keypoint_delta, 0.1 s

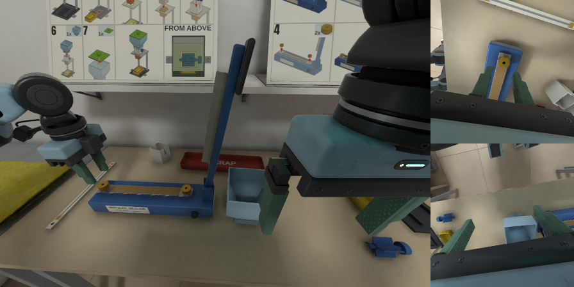R 120 165 90, 0 100 0, -100 0 0, 110. L -319 277 281, 1 100 1, 4 -1 100, 37. Base. Camera 1153, 0 54 84, 100 0 0

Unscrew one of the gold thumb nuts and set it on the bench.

R500500500 L494531502500500500500500500 B500500500
